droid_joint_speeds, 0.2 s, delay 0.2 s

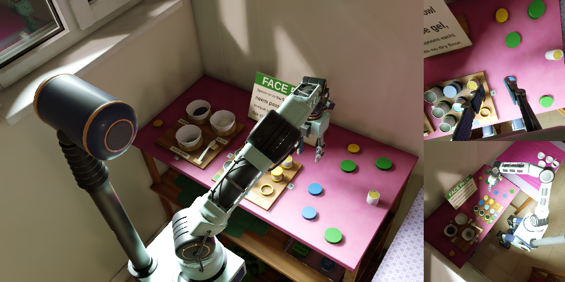R joints 42 36 50 94 -31 64 16, 539 -63 118, 0 -1 -100, 0 -100 1, 56. Torso joints 283. Base. Camera -275 -462 1146, 48 50 -72, 62 -77 -13

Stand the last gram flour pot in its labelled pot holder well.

[0.26, 0.17, -0.05, -0.33, -0.06, 0.15, -0.44, 0.60, -0.005, 0.000, 0.000, 0.00]
